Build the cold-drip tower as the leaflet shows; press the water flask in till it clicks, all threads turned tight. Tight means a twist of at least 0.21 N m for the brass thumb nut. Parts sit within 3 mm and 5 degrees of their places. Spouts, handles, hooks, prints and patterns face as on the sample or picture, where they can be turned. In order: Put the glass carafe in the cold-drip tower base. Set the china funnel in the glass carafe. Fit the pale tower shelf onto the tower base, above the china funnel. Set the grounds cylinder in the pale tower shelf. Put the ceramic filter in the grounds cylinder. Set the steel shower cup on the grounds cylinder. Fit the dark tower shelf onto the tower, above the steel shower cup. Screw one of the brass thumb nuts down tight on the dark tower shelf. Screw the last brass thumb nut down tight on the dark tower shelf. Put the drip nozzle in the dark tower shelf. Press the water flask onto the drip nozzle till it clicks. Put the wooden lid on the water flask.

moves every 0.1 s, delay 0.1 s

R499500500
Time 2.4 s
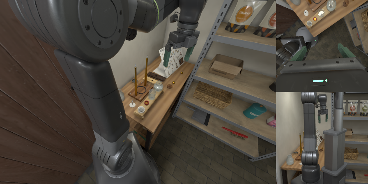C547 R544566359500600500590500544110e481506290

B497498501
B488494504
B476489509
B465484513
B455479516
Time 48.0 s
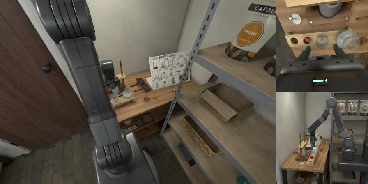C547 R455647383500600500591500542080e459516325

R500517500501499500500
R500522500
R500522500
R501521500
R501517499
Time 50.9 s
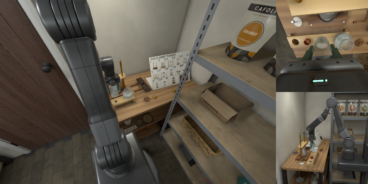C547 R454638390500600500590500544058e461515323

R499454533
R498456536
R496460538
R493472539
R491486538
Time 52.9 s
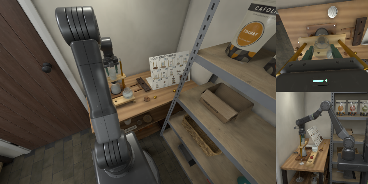C547 R449628419500600500591500542058e458524339

R500501499500500500516
hold
hold
hold
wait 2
R500493498
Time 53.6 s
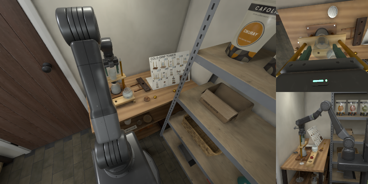C547 R449629419500600500591500542074e458524339

R500485499
R500476498
R501472497
R504474491501500500500
R507480481502501501500
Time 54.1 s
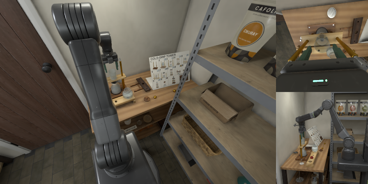C547 R450618418500600501591500542074e459521333

R506491472503503501500
R500504465504505502500
R491517465504507502462
R482527467504509501500
R475533472504511501500
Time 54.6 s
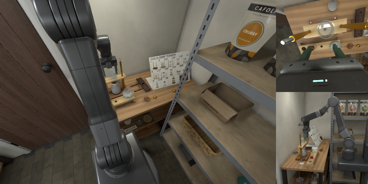C547 R448622402498600508595500532074e461514320

R470536478503512501500
R468537485502511501500
R467538490502511501500
R467538493502512501500
R466538495501512500500
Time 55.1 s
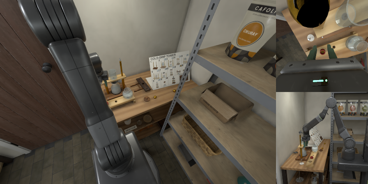C547 R431642394499599513599500511036e450518324

R466537498501511500500
R467536500501511501500
R473530501501510501500
R481522501501507500500
R489513500501504500500
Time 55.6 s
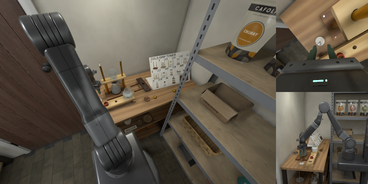C547 R416660394502599514600499493036e435528333

hold
R499500499500500501500
hold
R501499500
hold
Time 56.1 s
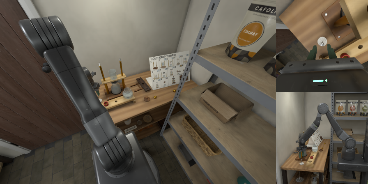C547 R414661394501599514600500491036e434529334

R501502500
R501508500
R501514500500499500500
R501518500
R501517500
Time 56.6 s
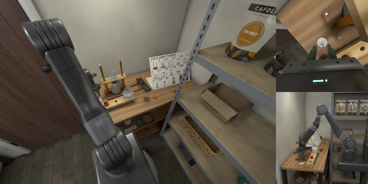C547 R414667394501599514600500492036e432532337

R501515499
R501509499
R501504499
hold
hold
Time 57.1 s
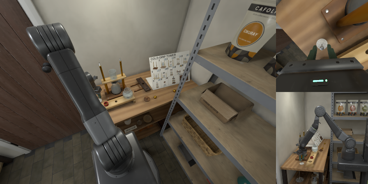C547 R415671394501599514600500492036e430535339

R500499499500500500464
hold
hold
hold
hold
hold
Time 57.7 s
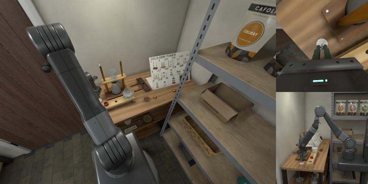C547 R415671394501599514600500492012e430535339

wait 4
R501499500
hold
R501500500
hold
hold
R501490500
R502479499
R505466496500498501500
R509458493500495500500
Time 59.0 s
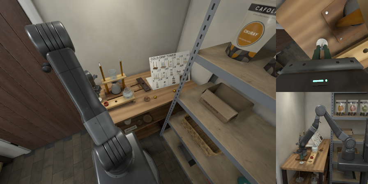C547 R415666394501599514600500493012e434530335

R515453491500493500500
R519452490500492500500
R521452492500492500500
R522453494500491500500
R523453499500491499500
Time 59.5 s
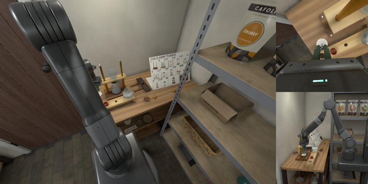C547 R424641390499599514600501506012e449516319

R524453503500491499500
R525454507500491500500
R525456512500491500500
R525458518500492500500
R525461523500491499500
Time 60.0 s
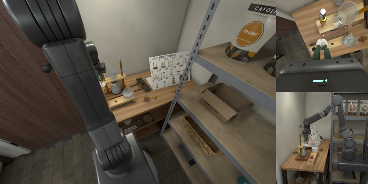C547 R436617394496599514597500523012e461510310

R524466529500491499500
R522472535500491500500
R519483541500491500500
R515494541500492500500
R509505532500494500500
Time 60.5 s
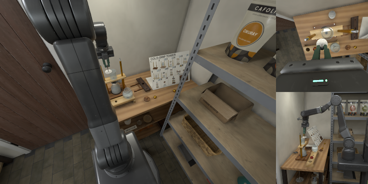C547 R448602412494599512592500539012e463514320

R505509519
R502507508501499500500
hold
hold
hold
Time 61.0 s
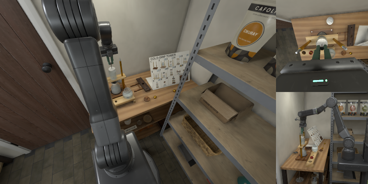C547 R450605420494599513590500543012e462516326

hold
hold
R499499498
hold
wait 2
R500506499
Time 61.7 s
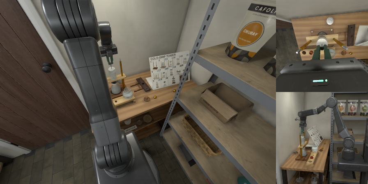C547 R449605420494599512590500543012e462516325

R499512499
R499515499500500499500
R500514499
R501519498
R501525498
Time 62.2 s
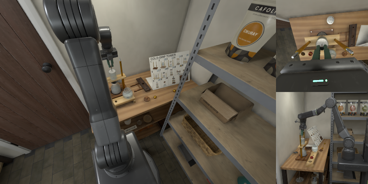C547 R449614420495599512590500543012e461518328

R500528499
R500525499
R500519499
R500512499
R500506499
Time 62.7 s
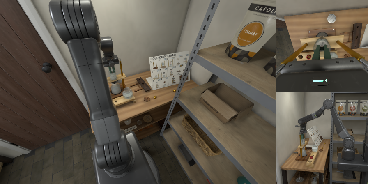C547 R449626420495599512590500543012e460520333

hold
hold
R500500499500500500510
R500500499500500500507
hold
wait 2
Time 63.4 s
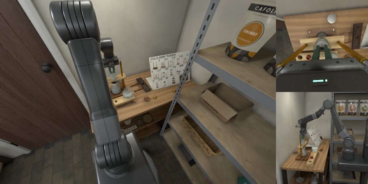C547 R449626420495599513590499543019e460520333

hold
R501494499
R501485499
R501476500500499500500
R500471503
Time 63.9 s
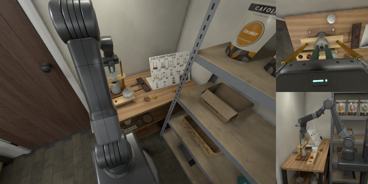C547 R449621420495599513590499543019e461519331

R503474512499496500500
R506482525498492500500
R510494537498488499500
R514505543498485498500
R516517542498484498540
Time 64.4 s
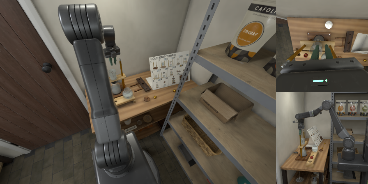C547 R453614435494599509581500558019e461526342

R516528538499485499540
R513537531500486500540
R508544523500487500540
R502549515501490500540
R498551508502492501521
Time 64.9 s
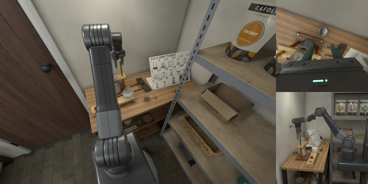C547 R458635450493600505565500576059e461542360

R495551504503494502500
R492551504503495503500
R490549506503496503500
R490547508502496503500
R492539509502496502500
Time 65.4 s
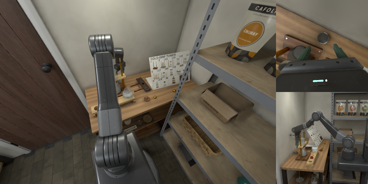C547 R454662454488599508557500582080e460555370

R494528509502498502500
R496515507
R499506502
R500500500
R500499499500499500500
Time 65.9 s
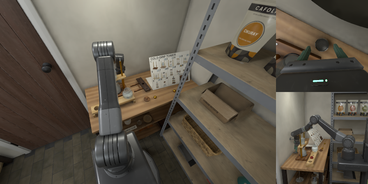C547 R453671457486599510556500583080e459561374

hold
hold
R499505499
R499511499
R499517499
